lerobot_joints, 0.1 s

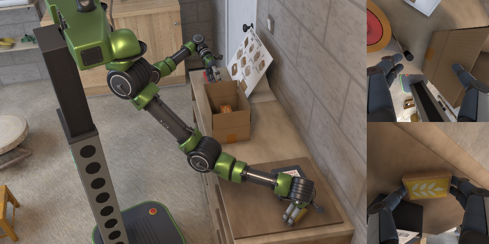R joints 51 38 51 41 -83 111, 515 -633 31, -5 16 -99, -95 -31 0, 81, tips 0 -49 146, 12 49 147, -12 49 147. L joints 13 30 74 71 -107 92, 641 181 150, 7 -48 -88, -8 -88 47, 99, tips 0 59 145, 12 -58 146, -12 -58 147. Torso joints 669. Base. Camera -179 -1281 1193, 30 73 -61, 90 -44 -8
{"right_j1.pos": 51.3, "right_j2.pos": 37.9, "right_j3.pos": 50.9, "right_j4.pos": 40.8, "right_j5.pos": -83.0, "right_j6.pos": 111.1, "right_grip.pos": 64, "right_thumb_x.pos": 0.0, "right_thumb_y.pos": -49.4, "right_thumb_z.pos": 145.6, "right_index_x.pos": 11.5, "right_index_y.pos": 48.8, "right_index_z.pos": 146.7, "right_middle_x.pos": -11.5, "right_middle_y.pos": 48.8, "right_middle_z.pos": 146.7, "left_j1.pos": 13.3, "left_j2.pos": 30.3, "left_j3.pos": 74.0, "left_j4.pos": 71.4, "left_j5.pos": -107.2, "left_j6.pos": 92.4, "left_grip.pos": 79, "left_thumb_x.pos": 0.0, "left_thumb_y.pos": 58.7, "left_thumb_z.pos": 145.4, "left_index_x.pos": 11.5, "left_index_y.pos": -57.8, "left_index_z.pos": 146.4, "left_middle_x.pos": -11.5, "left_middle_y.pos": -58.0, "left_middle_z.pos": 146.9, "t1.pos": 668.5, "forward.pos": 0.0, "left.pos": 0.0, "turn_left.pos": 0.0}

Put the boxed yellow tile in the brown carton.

{"right_j1.pos": 51.3, "right_j2.pos": 37.9, "right_j3.pos": 51.0, "right_j4.pos": 40.8, "right_j5.pos": -83.1, "right_j6.pos": 111.2, "right_grip.pos": 50, "right_thumb_x.pos": 0.0, "right_thumb_y.pos": -26.9, "right_thumb_z.pos": 143.1, "right_index_x.pos": 11.5, "right_index_y.pos": 32.3, "right_index_z.pos": 145.7, "right_middle_x.pos": -11.5, "right_middle_y.pos": 32.2, "right_middle_z.pos": 145.7, "left_j1.pos": 13.3, "left_j2.pos": 30.3, "left_j3.pos": 74.0, "left_j4.pos": 71.4, "left_j5.pos": -107.2, "left_j6.pos": 92.4, "left_grip.pos": 79, "left_thumb_x.pos": 0.0, "left_thumb_y.pos": 58.9, "left_thumb_z.pos": 145.4, "left_index_x.pos": 11.5, "left_index_y.pos": -57.8, "left_index_z.pos": 147.1, "left_middle_x.pos": -11.5, "left_middle_y.pos": -58.3, "left_middle_z.pos": 146.8, "t1.pos": 668.5, "forward.pos": 0.2, "left.pos": 0.2, "turn_left.pos": 0.0}
